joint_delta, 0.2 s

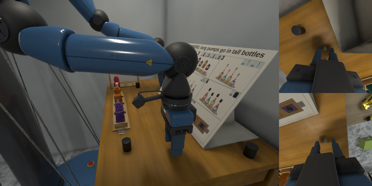R joints 13 8 75 0 -83 -7, 467 -303 38, 0 0 -100, -10 -100 0, 41. L joints -4 28 45 5 -65 -33, 604 164 40, 13 -9 -99, -57 -82 0, 27. Torso joints 783. Base. Camera 341 -562 315, 14 91 -40, 98 -18 -5

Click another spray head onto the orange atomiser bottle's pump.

L500499502499500501500 B500500500
